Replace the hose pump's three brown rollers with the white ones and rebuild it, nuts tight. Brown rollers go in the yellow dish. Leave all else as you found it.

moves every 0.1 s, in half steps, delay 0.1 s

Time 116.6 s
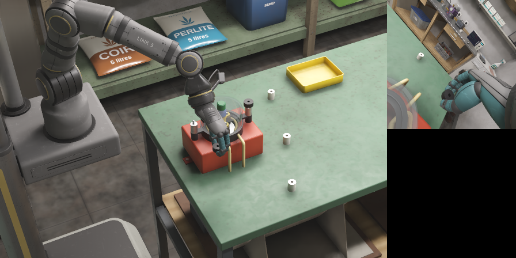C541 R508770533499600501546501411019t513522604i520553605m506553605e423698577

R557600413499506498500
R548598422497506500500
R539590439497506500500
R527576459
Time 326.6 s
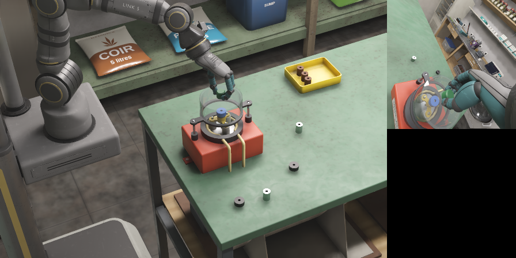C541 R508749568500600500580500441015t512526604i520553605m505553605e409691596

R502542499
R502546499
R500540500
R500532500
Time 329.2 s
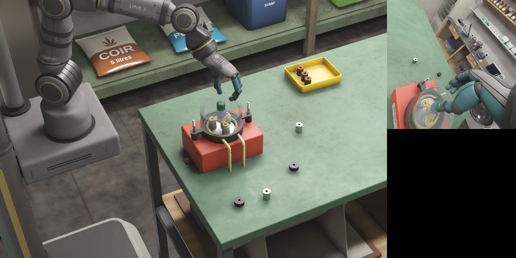C541 R518751571500600500582500443026t512520604i520558605m506558605e416693594

R613548531500492500500e604538477
R614560533500494500500
R615566534502494499500
R613572534500494497500
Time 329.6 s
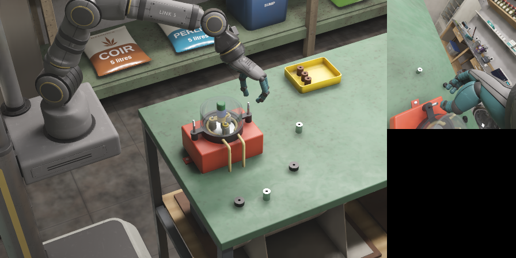C541 R533759575499600500584501446025t512520604i520558605m506558605e433700591

R610576534500494497500
R609580532499492498500
R601584533
R593586529499492498500
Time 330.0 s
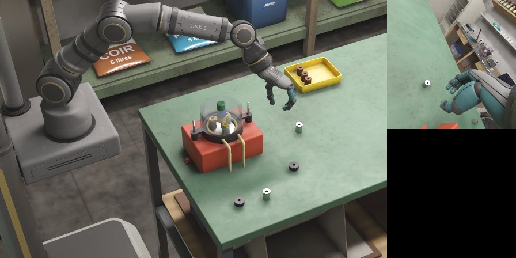C541 R551771581499600500586501449025t512520604i520558605m506558605e450713592

R573578522499492498500
R552566515
R530546510
R515526503502496499500
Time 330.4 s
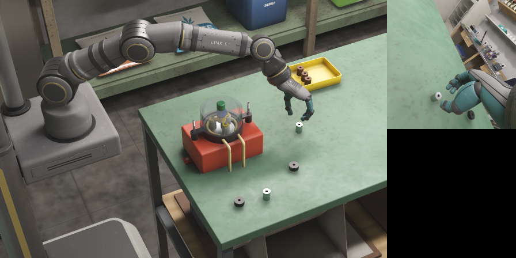C541 R561783584499600500588500452025t512520604i520558605m506558605e459726593

R506512501
hold
R500500500500500500500
hold
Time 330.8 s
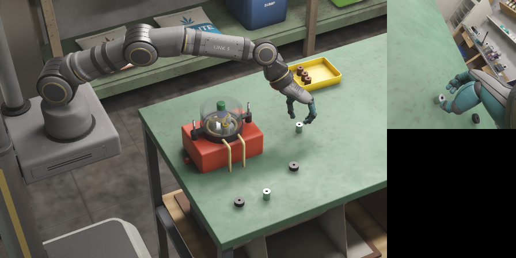C541 R561784584499600500588501453025t512520604i520558605m506558605e459728593

hold
R500518500
R499536498
R499550498
R499548498499500498500
R500534500
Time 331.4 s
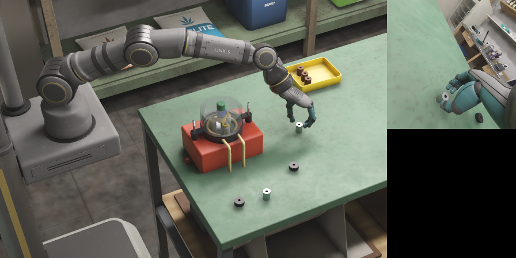C541 R561789584499600500588501453025t512520604i520558605m506558605e460729593

hold
hold
Rt500502500i500497500m500497500
Rt500504500i500495500m500495500
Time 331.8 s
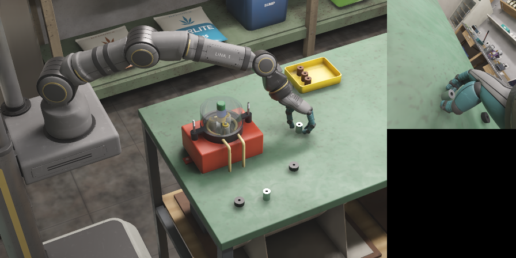C541 R561792584500600500588500453025t512520604i520558605m506558605e460729593

Ri500495500m500495500
Rt500504500i500495500m500495500
Rt500504500i500495500m500495500
Ri500495500m500495500
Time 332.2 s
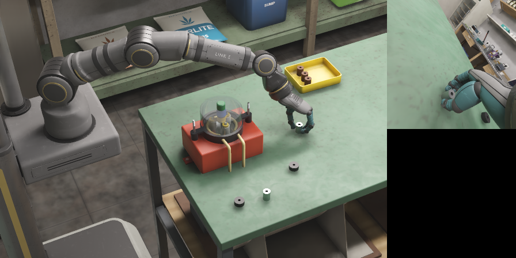C541 R561793584500600500588500453015t512525604i520552605m506552605e460729593

Rt500499500i500494500
Rt501503499i499499499m500499499
Rt501508498i499498499m499498499
Rt502513496i499497498m499496498
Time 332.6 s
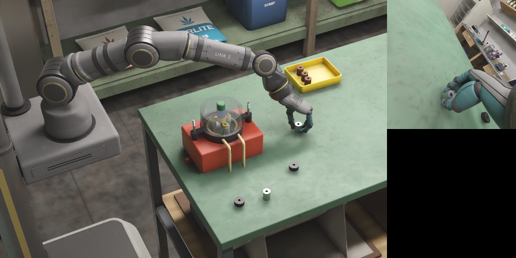C541 R561792584500600500588500453012t512524604i520549605m506550605e460729593

Rt501512497i499495498
Ri499494498m500495498
hold
hold
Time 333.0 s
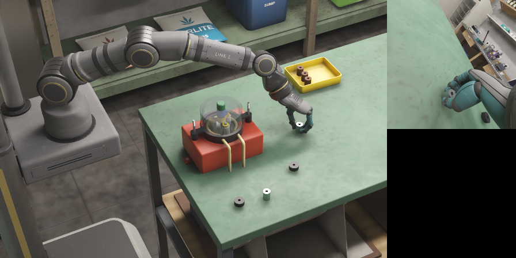C541 R561793584500600500588500453010t513527604i520550605m505549605e460729593

hold
hold
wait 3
R497484500500506500500
R490466497500512500500
